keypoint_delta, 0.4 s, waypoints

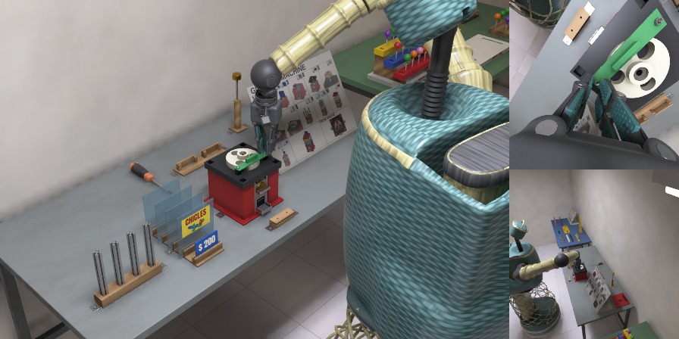R 32 1007 1649, 1 100 3, -95 0 32, 16. Base. Camera 1191, 0 55 83, 100 0 0

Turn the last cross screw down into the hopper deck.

R491501499490500529496500470
